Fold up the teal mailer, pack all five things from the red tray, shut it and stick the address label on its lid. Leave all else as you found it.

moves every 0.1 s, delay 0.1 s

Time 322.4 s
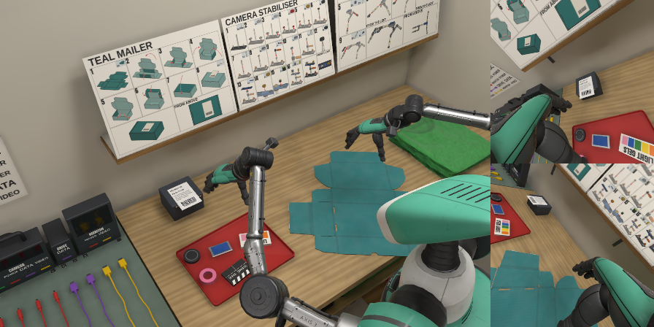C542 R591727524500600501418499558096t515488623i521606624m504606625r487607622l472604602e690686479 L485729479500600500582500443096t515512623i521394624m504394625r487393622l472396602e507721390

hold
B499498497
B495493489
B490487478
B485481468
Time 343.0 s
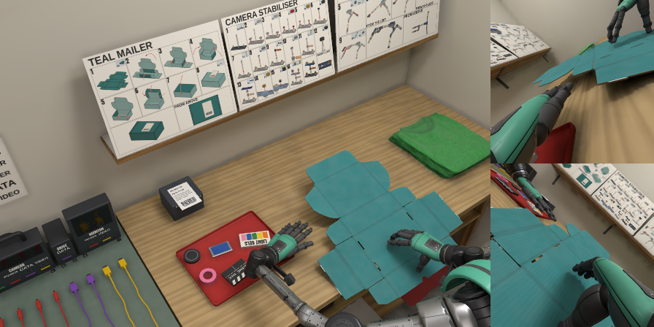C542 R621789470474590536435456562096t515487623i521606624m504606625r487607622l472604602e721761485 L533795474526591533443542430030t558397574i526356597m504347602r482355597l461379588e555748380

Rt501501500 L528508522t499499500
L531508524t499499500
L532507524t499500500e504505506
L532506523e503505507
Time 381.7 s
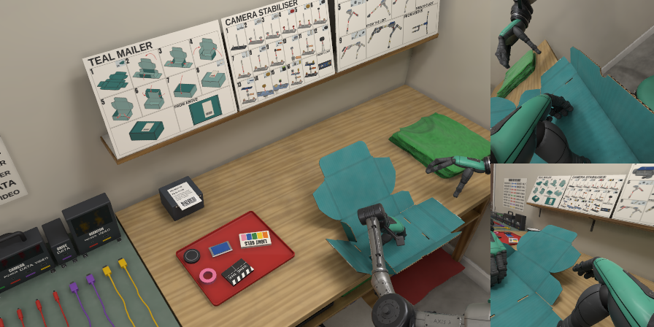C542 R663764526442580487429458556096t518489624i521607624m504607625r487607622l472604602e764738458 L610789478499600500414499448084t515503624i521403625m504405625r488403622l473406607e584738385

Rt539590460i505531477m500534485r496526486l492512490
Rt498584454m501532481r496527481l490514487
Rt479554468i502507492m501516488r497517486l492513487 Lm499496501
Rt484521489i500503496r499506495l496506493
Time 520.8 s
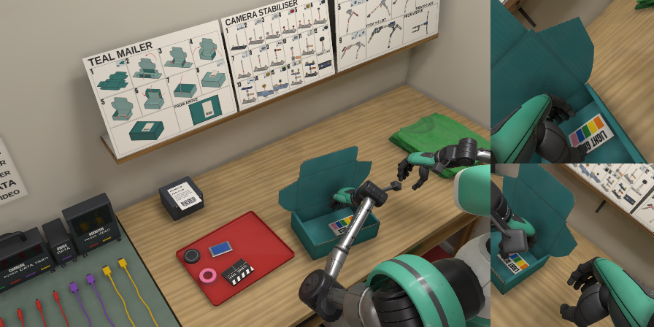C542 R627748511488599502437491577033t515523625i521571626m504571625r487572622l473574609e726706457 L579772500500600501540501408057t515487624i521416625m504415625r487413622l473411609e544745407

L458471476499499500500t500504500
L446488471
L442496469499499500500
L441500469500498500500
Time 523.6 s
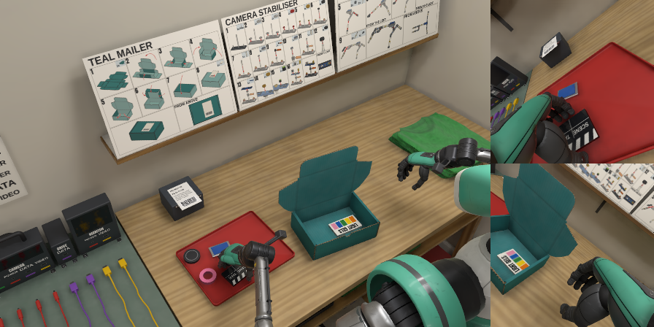C542 R627748511488599502437491577033t515523625i521571626m504571625r487572622l473574609e726706457 L491789456500600500568500427067t515494624i521412625m504412625r488412622l472410609e513735353

hold
Lm500500501
hold
Lt501497500i500503500m500503501r500503500l500502500
Lt500495500i500505500m500505500r500505500l500504500
Li500505500l500503500
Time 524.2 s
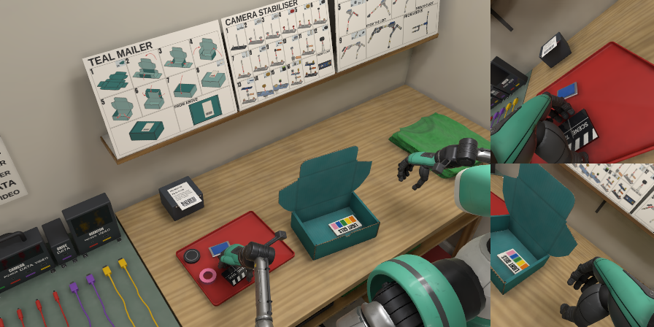C542 R627748511488599502437491577033t515523625i521571626m504571625r487572622l473574609e726706457 L490789456500600500568500427066t515494624i521413625m504412625r488413622l472412610e513735353

Lt500495500i500505500m500505500r500505500l500500499
Lt500495500i500505500m500505500r500505500
Lt500495500i500505500m500505500r500505500l499497498
Lt500495500i500505500m500505500r500505500l499492498
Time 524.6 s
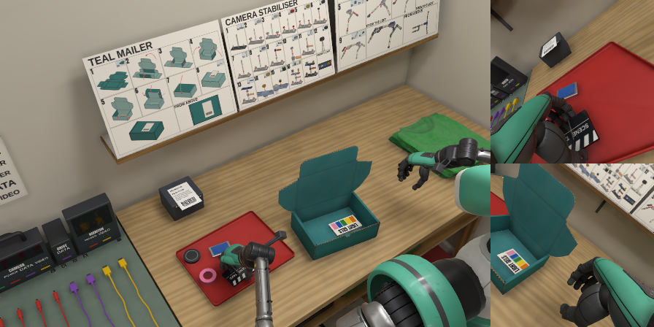C542 R627748511488599502437491577033t515523625i521571626m504571625r487572622l473574609e726706457 L490789456500600500568500427058t515491624i521419625m504418625r488419622l474417611e513735353

Lt500499500i500505500m500505500r500505500
Li500505500m500499500r499500500
Lt500495500i500501500m499500500r499500500
Lt500489500i500502500r500501500
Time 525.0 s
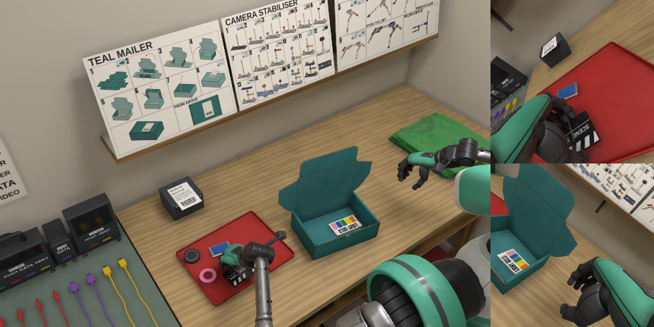C542 R627748511488599502437491577033t515523625i521571626m504571625r487572622l473574609e726706457 L490789456500600500568500427056t515492624i521421625m504421625r487422622l473410609e513735353

Lt501485499i500504499m500503499
Li500505499
Li500507499m501504499
hold
Lm500504500
hold
L500501500
L500495500
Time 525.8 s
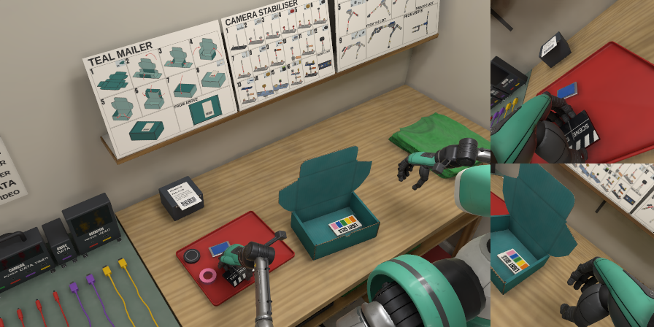C542 R627748511488599502437491577033t515523625i521571626m504571625r487572622l473574609e726706457 L490789456500600500568500427054t515490624i521421625m504421625r488421622l472409609e513735353

L501485500e494493499
L504466502500501500500e491487500
L510453504500503500500e490486503
L523454510500508500500
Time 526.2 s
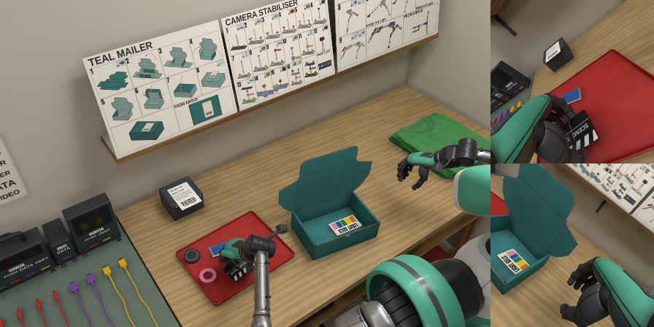C542 R626748511488599502437491577033t515523625i521571626m504571625r487572622l473574609e726706457 L492779457500600500567500426054t515489624i521421625m504420625r488422622l472409609e511733352

L536464516500513500500
L544472520500515500500
L548479522500514499500
L549485524500511499500
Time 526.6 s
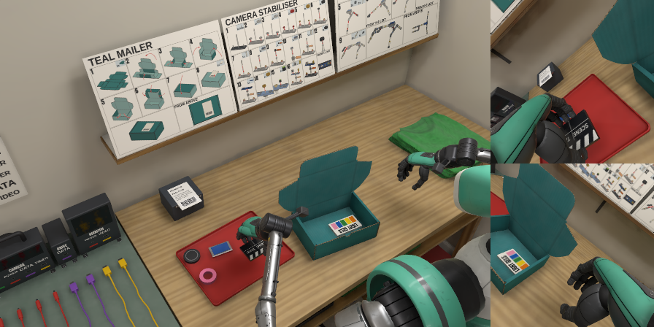C542 R627748511488599502437491577033t515523625i521571626m504571625r487572622l473574609e726706457 L507765464500600500552500415054t515489624i521421625m504420625r488422622l472409609e510731358

L549489525500508500500t499488499r500502500
L549493526500505500500
L549497527
L549499528500502499500
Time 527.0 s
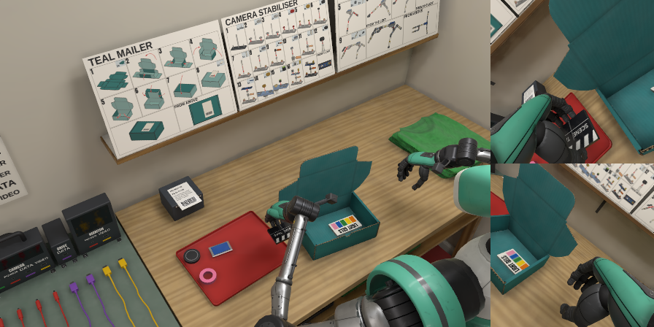C542 R627748511488599502437491577033t515523625i521571626m504571625r487572622l473574609e726706457 L529761475500600500543500410054t515489624i521421625m504420626r488423622l472409609e514737372

L549499528
L549502528500502500500
L547508526
L537523521501501500500e520506520
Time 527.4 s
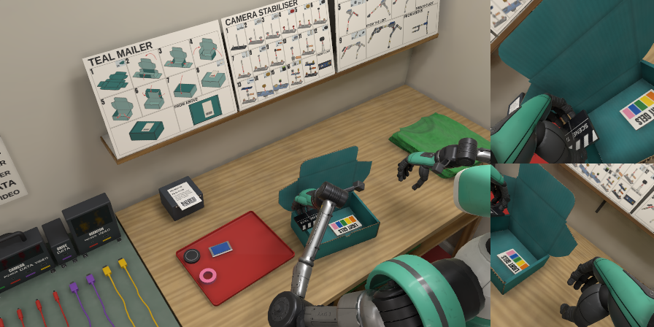C542 R627748511488599502437491577033t515523625i521571626m504571625r487572622l473574609e726706457 L550761487500600499541499409054t514489624i521421625m504420626r488423622l473409609e524742390

L524539515501501500500
L511550508
L503552503
L499534500
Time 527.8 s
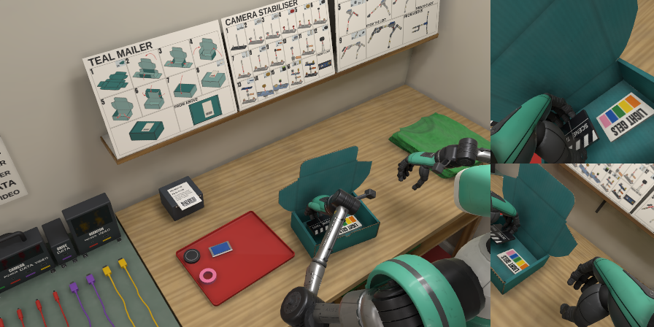C542 R627748511488599502437491577033t515523625i521571626m504571625r487572622l473574609e726706457 L559779493500600499540499408054t514489624i521421625m504420626r488423622l473409609e532746395

hold
L498501499
hold
hold
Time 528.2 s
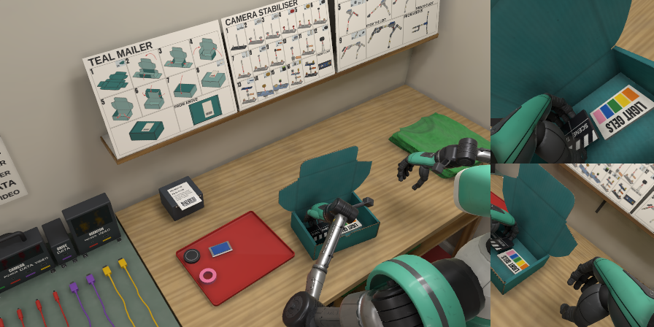C542 R627748511488599502437491577033t515523625i521571626m504571625r487572622l473574609e726706457 L559784493500600500540500408054t514489624i521421625m504420626r488423622l473409609e533748393

hold
hold
L499500500
hold
L500500500t501488499r500502499
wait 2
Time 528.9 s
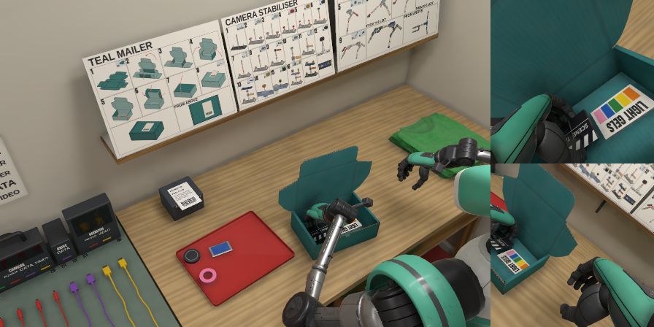C542 R627748511488599502437491577033t515523625i521571626m504571625r487572622l473574609e726706457 L559785493500600500540500408054t515489624i521421625m504420626r488424621l473409609e533748392

L500504499
L501508499
L501510499
L501509499500501501500
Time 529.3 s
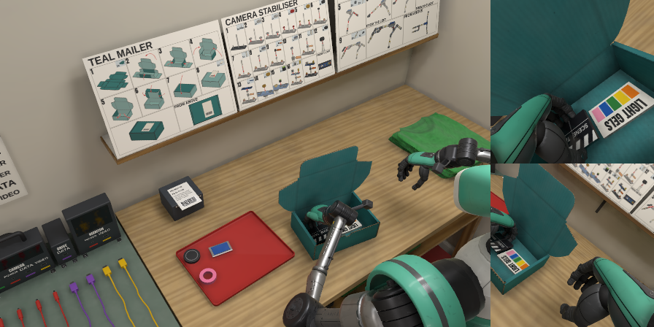C542 R627748511488599502437491577033t515523625i521571626m504571625r487572622l473574609e726706457 L559787493500600500540500408054t515489624i521421625m504420626r488424621l473409609e533748392

hold
L500503499t501487499m501505499r499499501
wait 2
L500502500t500494500i500503500m500502499
Lt499500500i500501500m499500500r501500500
